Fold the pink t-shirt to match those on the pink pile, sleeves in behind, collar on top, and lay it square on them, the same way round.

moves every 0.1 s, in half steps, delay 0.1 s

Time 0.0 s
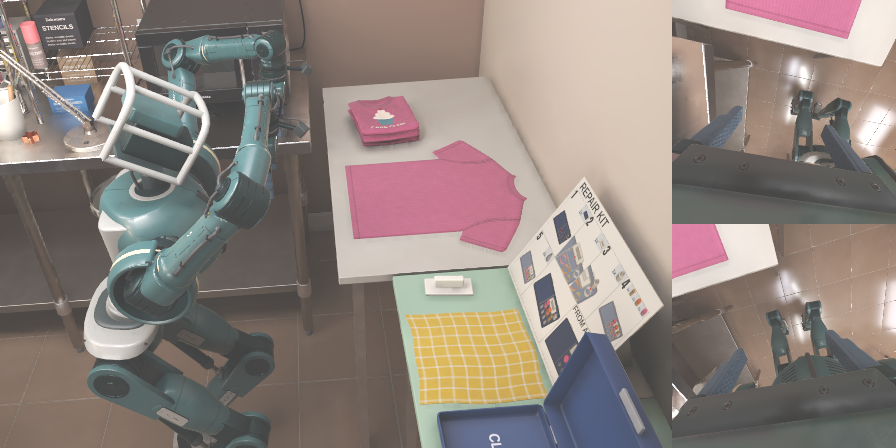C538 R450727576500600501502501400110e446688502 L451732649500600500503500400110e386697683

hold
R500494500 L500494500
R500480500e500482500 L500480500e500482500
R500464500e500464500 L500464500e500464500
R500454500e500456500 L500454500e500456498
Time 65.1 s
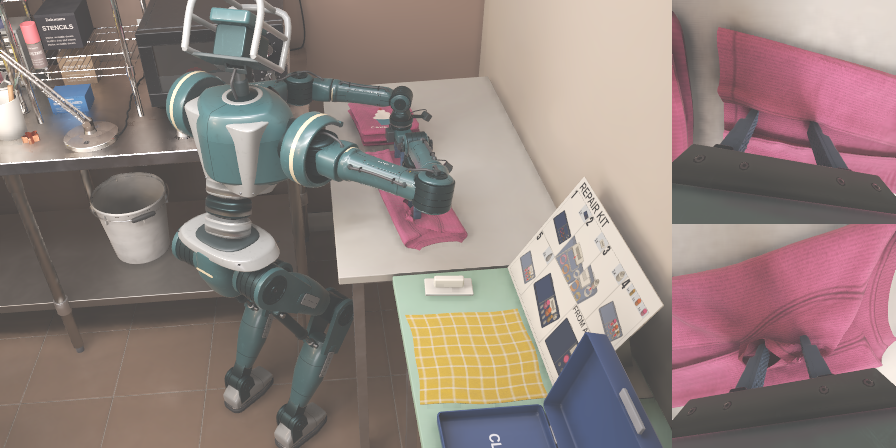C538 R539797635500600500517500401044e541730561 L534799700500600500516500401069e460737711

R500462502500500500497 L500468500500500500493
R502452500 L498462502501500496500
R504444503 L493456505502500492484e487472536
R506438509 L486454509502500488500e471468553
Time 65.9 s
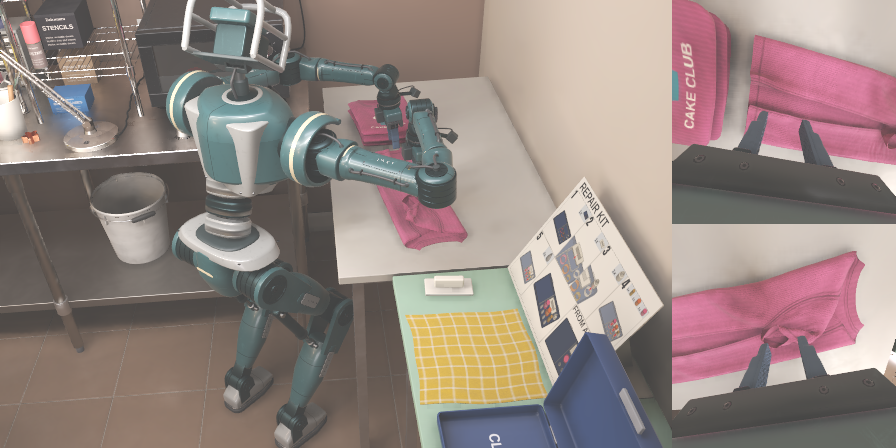C538 R542775640500600500516500401038e543727564 L529782703512599502517500401040e453728725

R518466524e515480527 L471478513501500494500e482494519
R517474520 L477482512501500494500e474488528
R511482514500500500497 L480490510
R506492509 L489494506
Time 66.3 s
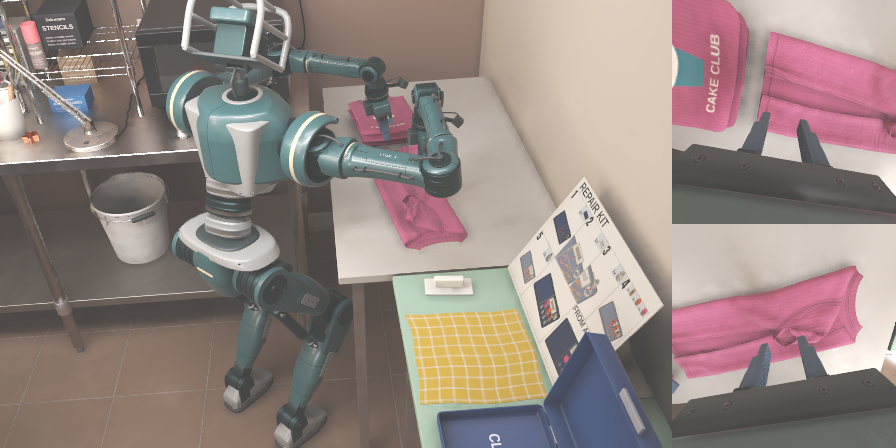C538 R546767645500600500517500401038e546724570 L523777706517599503517500401039e445725734

L496498499500500500497
hold
hold
hold
hold
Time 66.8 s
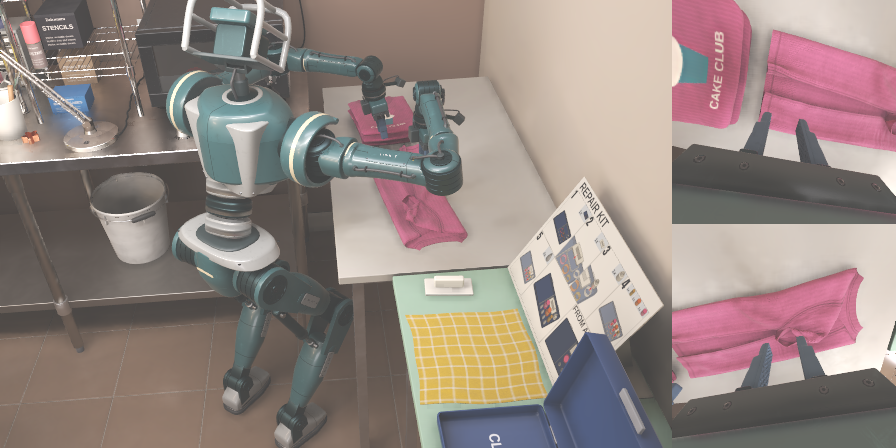C538 R547767645500600500517500401035e547724571 L522776706517598503517500401036e444725735

B500500501
B500500511
B500500528
B500500544
B500500550
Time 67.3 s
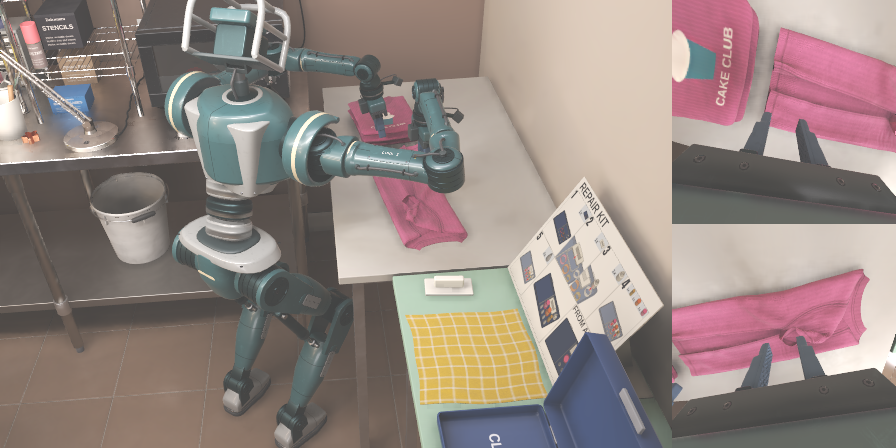C538 R546767650500600500520500402035e549724576 L519776710517599504520501402036e440725736

B500500547
B500500532
B500500513
R500500498
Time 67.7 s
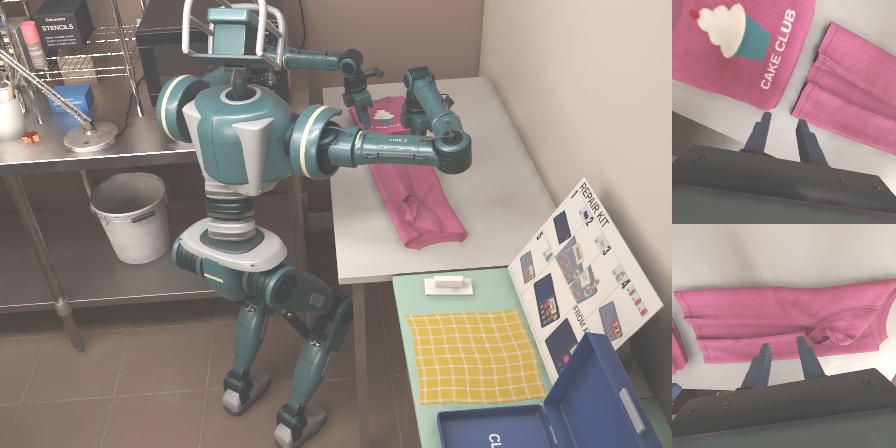C538 R543767666500600500533500406035e556724593 L508777722516598506533500406036e426725737

hold
hold
hold
R504500509500502500500 L500502498
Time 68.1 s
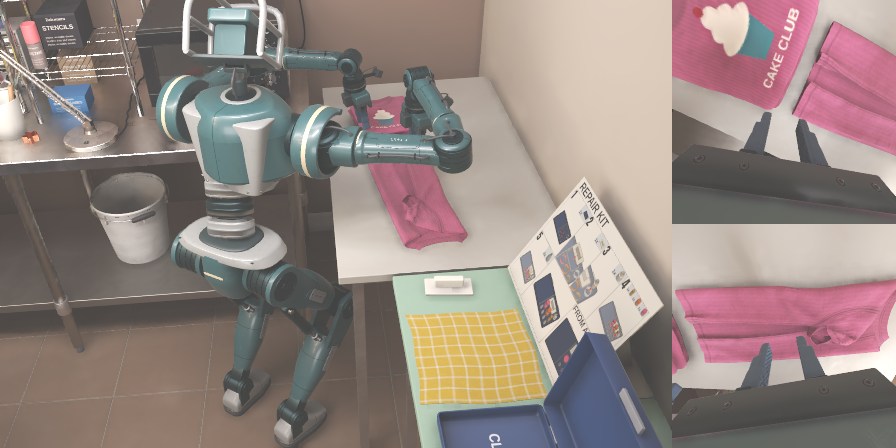C538 R543767666500600500533500406035e556724593 L508777722516598506533500406036e426725737

R509500518500502502500 L503504496500502500500
R511502525500502502500 L503506495
R513504529500504502500 L503506495500502498500
R513504535500506502500 L505508493500504498500
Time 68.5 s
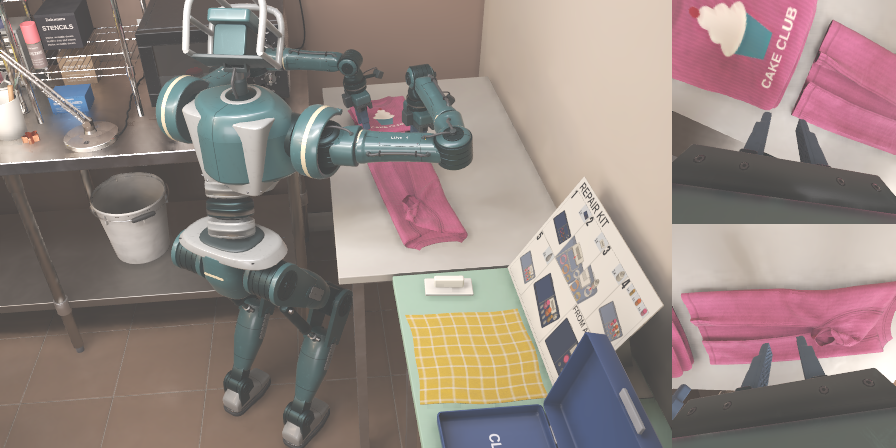C538 R544767670499600500532500405035e557723596 L508777721516598506533500405036e426725737

R516504542499506504500 L505510493500504498500
R519508549499506504500 L506512489500504498500
R518512554499508504500 L507512487501506496500
R517514560499510504500 L509514487501506496500
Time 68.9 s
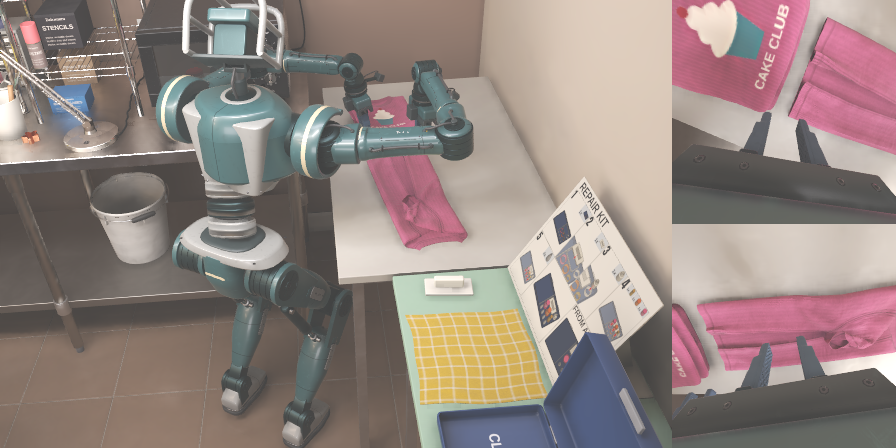C538 R548768679496600499528500404035e558722605 L509779719518598506530500405036e427726736

R516516564499510506500 L509514487500506498500
R514520566499510506500e500492563 L511516486500506498500
R508522565499510504500 L509516485501506496500
R502524562499508504500 L509516485501506496500
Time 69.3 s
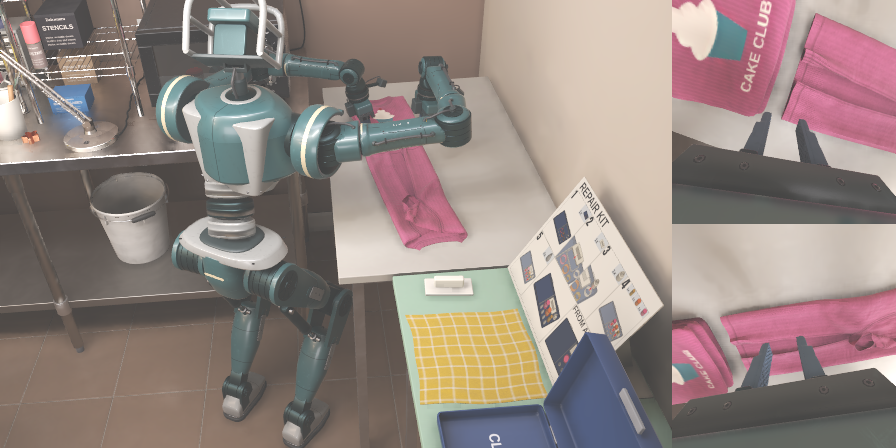C538 R551772693491600498520500402035e559721619 L511783716520598505525500403036e428728735

R501528557499504504500 L509516485501506496500
R500530551502502502500 L509514487500506498500
R497532546502500502500 L507512487500506498500
R495534538500500502500 L506510489500504498500
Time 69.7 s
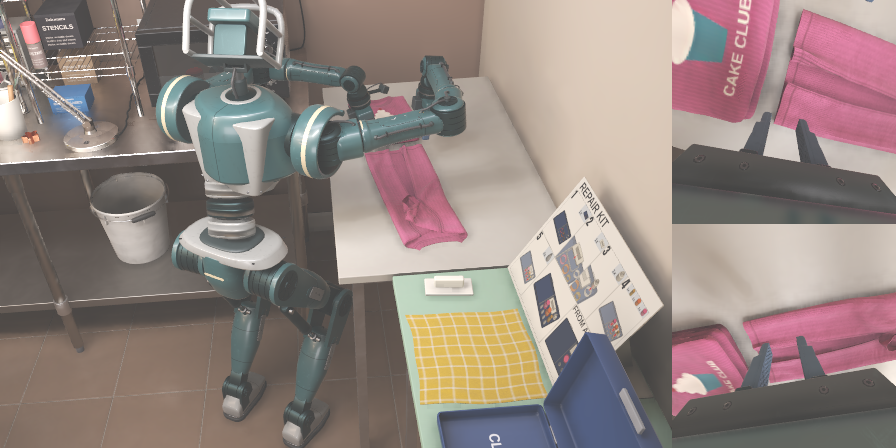C538 R552777706488599498516500401035e558722632 L513786713523597505521500402036e429731734

R493534533500500502500 L506510491500504498500
R495528527 L505508493500504498500
R496524522 L503506495
R495520517 L503506495500502498500
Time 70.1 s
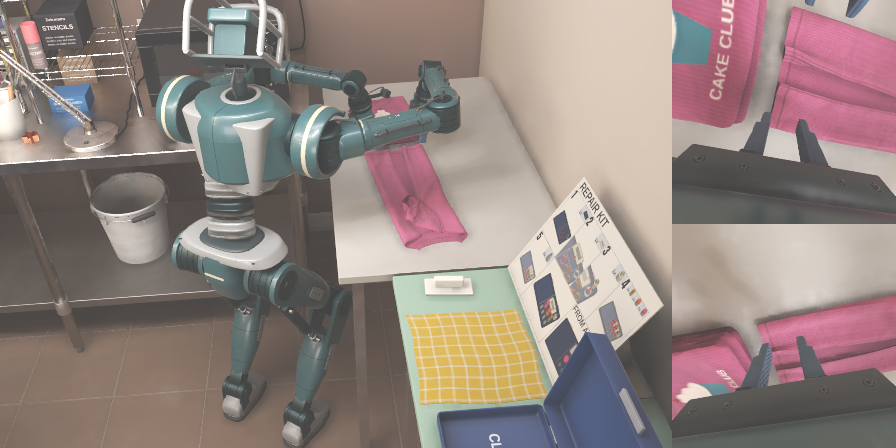C538 R550784713487599497516500401035e556725640 L515788711525597504517500402036e430732734

R495516513500500502500 L503504496
R496508507 L502502498
R500502502
hold
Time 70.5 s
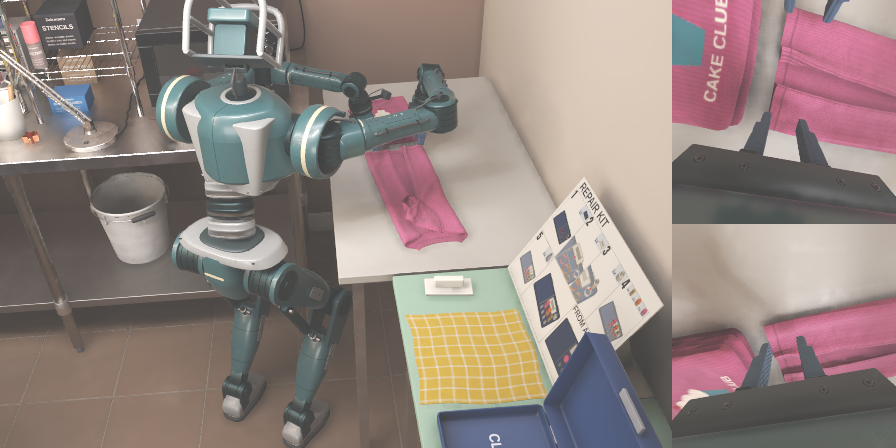C538 R549788716486599497517500401035e555727643 L515789710525597505517500401036e430733733

hold
R500504500 L500504500
R500506500 L500508498
R500512498 L500512498
R498516498 L502516500
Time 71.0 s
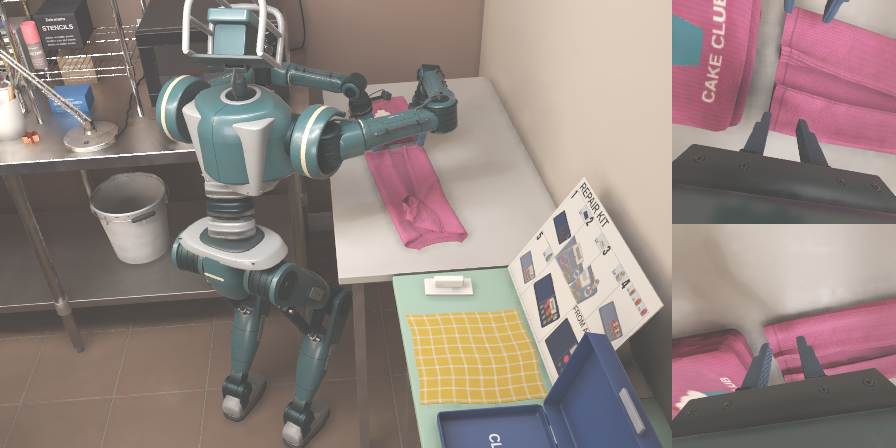C538 R549789716486599497517500401035e555727643 L515790710525597504517500401036e431733733

R498520498 L502520500
R498522498 L502522498
R498522498e500504498 L502522498
R498522498e500502502 L502522498
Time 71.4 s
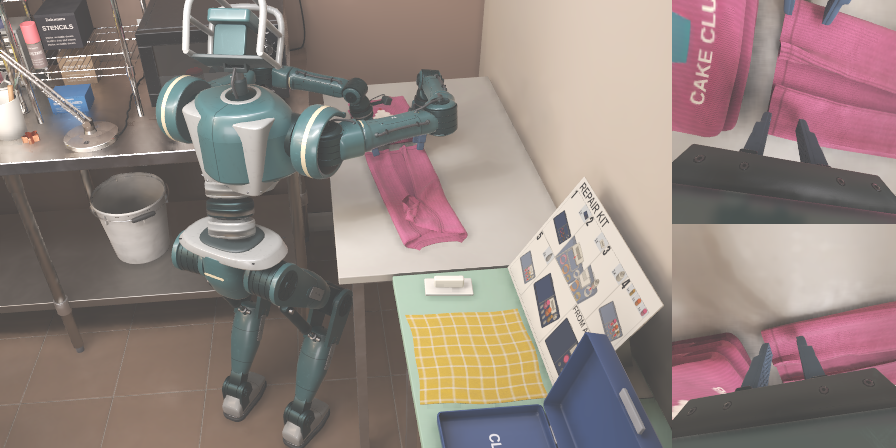C538 R549793716486599497517500401035e555729643 L516794710525597504517500401036e431735733

R498520500 L502520498
R498518500 L502518500
R498514498 L502512500
R498510498 L500508500
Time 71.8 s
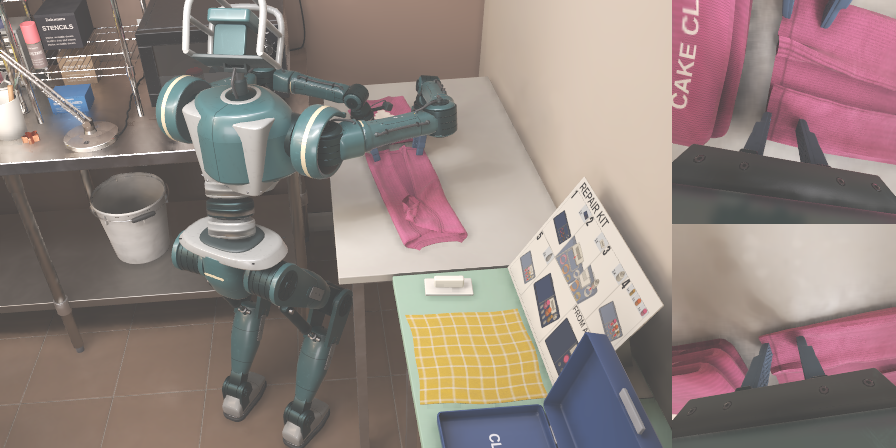C538 R549797716486599497517500401035e555730643 L516798710525597504516500401036e431738732

L500508500
hold
L500506500
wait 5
R500506498500500500495 L500506500498500500495
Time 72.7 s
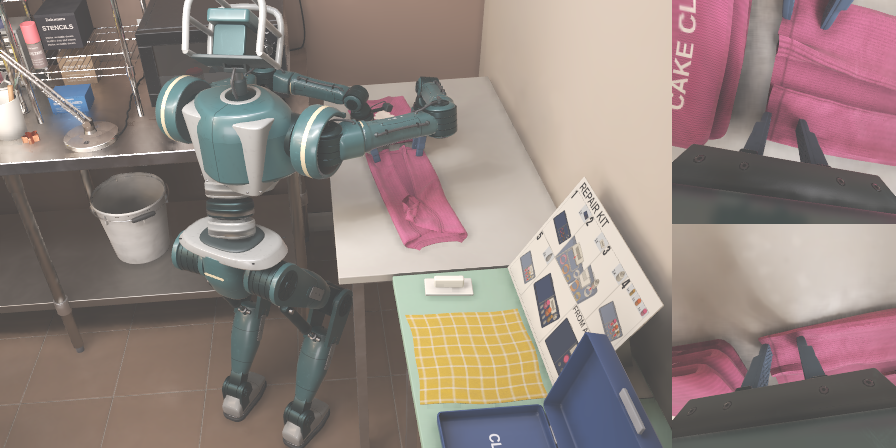C538 R549798716486599498516500401035e555730643 L516799710526597505516501401036e432738732

hold
hold
hold
R500506498498500502496 L500506500500500502495
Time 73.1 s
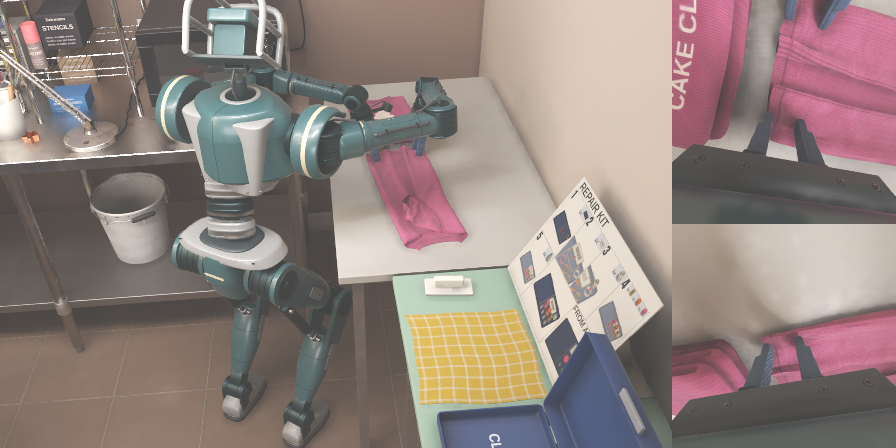C538 R549798716487599499516501401031e555730642 L516799710526596504516500401031e431738732

hold
hold
R500506498498500500495 L500506500500500500496
hold
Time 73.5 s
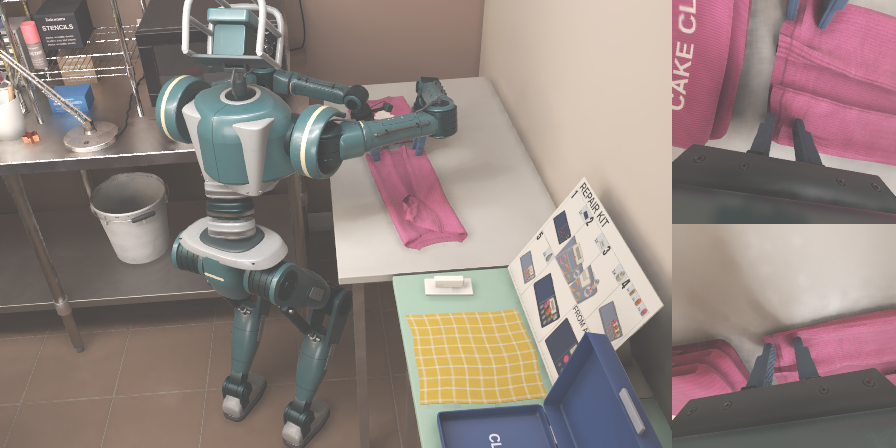C538 R549798716486599498516501401023e555730643 L516799710526597505516500401023e432738732

hold
R500508500498500500495 L500506500498500502494
hold
L500506500500500500500
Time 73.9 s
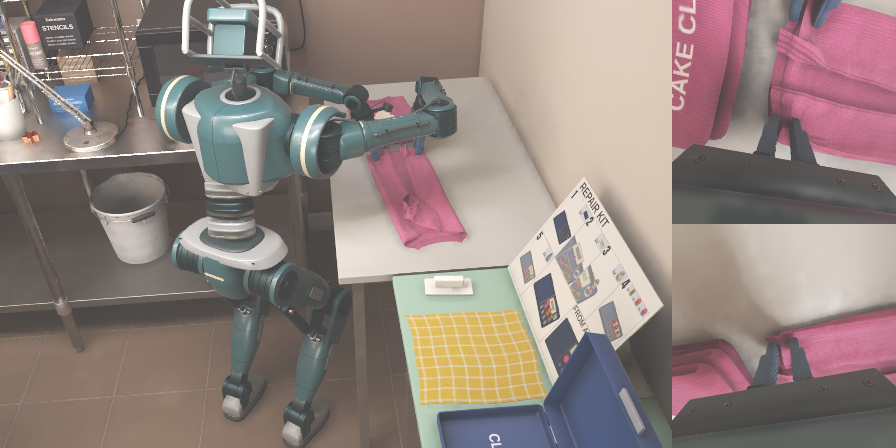C538 R549798716487599498516500401017e555730643 L516799710525597504516500401017e432738732

R500506498500500500495 L500506500500500500496
hold
hold
R500508498498500502496 L500506500500500500496
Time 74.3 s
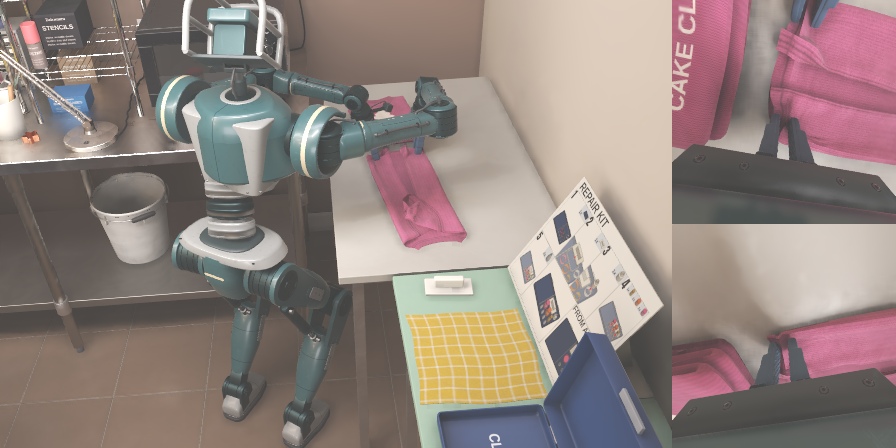C538 R549797716487599499516501401013e555730643 L516799710526597504516500401014e432738732

hold
hold
R502508498498500500496 L500506500498500502497
hold
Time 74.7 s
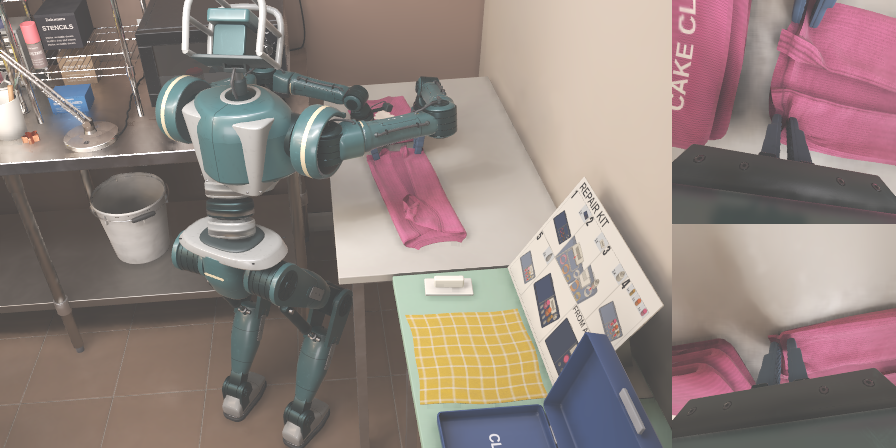C538 R548797716486599498516501401008e555730643 L516799710526596505516500401006e431738732

hold
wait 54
R500502498 L500502500
R500498498 L500496500e502488500
R502492500 L500492502500500500490
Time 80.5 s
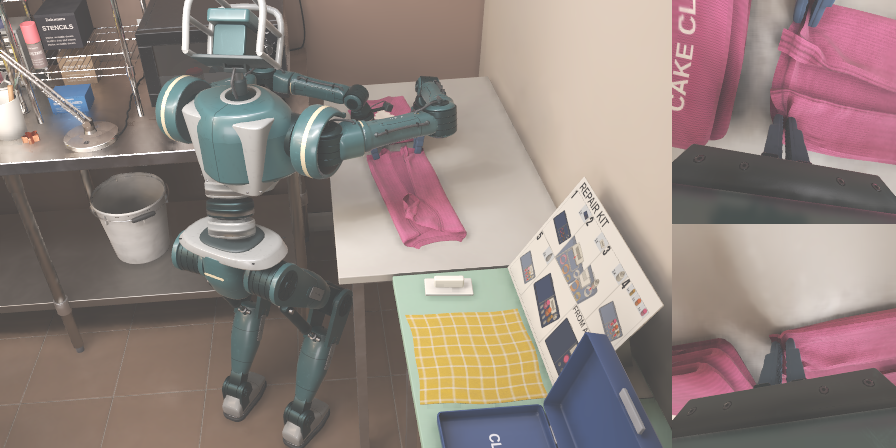C538 R548797716486599498516500401007e555730643 L516799710526597504516500401006e431738732

R502488500 L500488502
R500486502500500498500 L498484502
R499484504 L500484502
R499482504 L499484504
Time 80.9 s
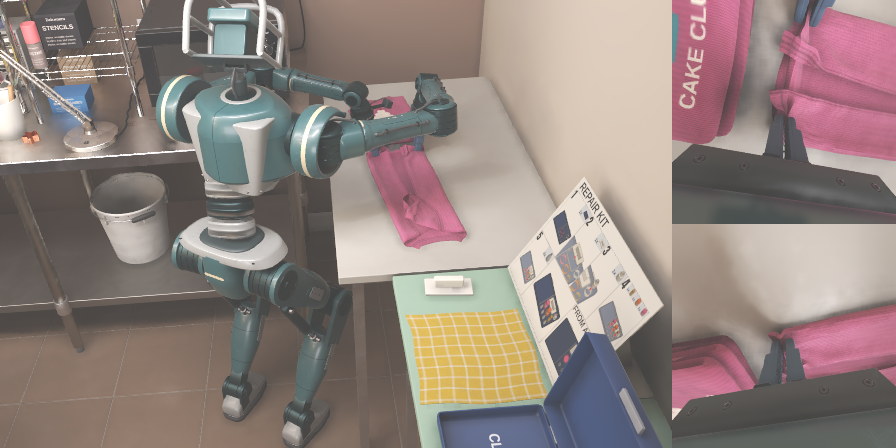C538 R549795716487599497516500401007e555729643 L516796710526597504516500401004e431736732

R499482506 L499482506
R499480506 L499480506
R500478508502500498500 L499480506
R500476508 L498478508
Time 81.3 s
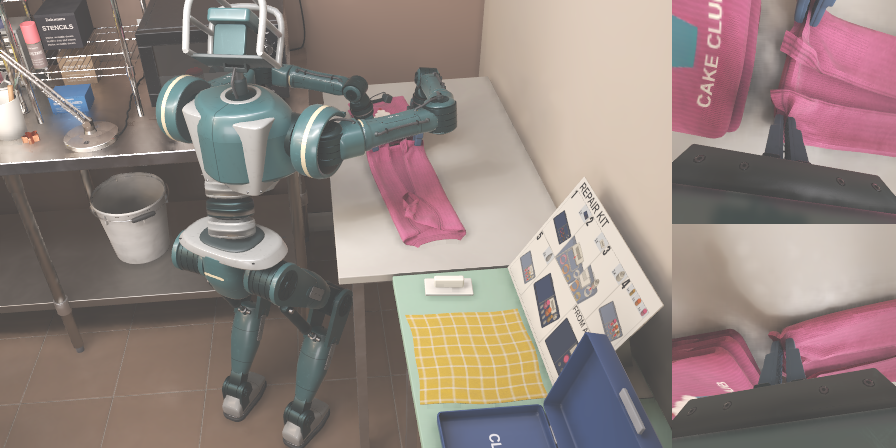C538 R548790717487599498516500401007e555728644 L516792711526597504516500401004e431734733

R498476510 L498476510
R497474514502500498500 L498474512
R497470516507500497500 L499470516
R496468520506500499500 L498466520500500498500
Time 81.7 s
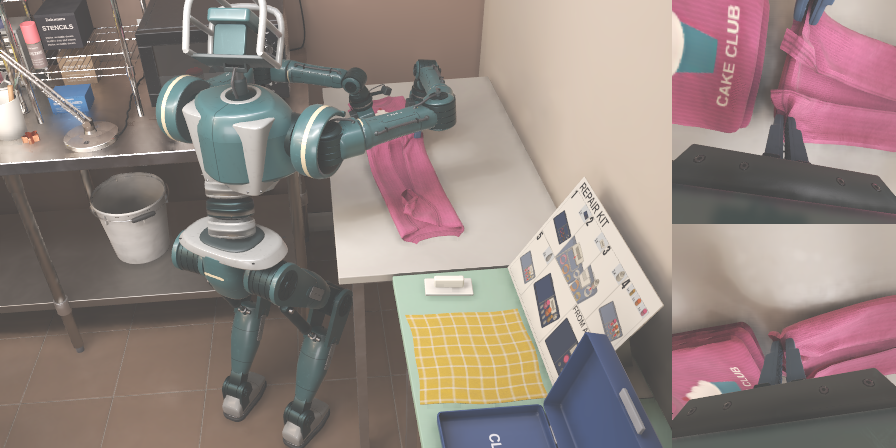C538 R548784720488599500516502401007e554726645 L515786714526597504516500401004e430732734

R497466524506500499500 L495466524
R497468528506500499500e493482517 L495468527
R496470532509500498500 L496470530500500498500
R493478533509502498500 L495476534
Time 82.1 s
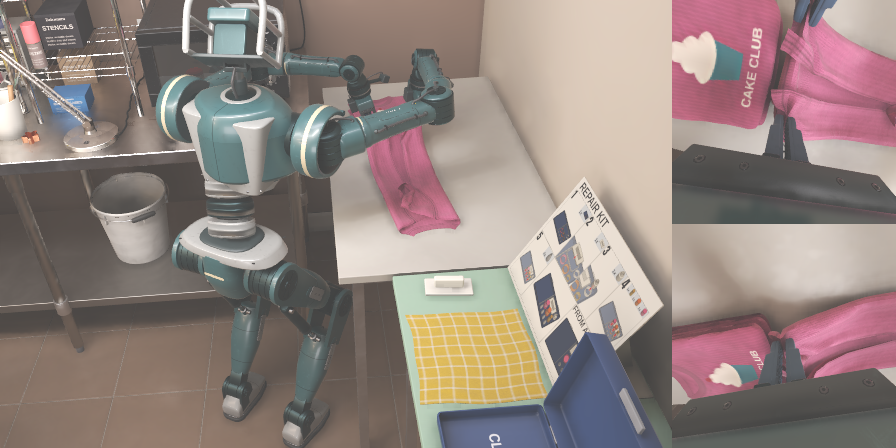C538 R547777725489599505517507402007e553722647 L515778719527596504516500401004e428728736

R493482535511502498500 L493482535
R494484540513500498500 L495486538500500498500
R494486542515500499500 L494486542
R493488546514500501500 L493486546500500498500
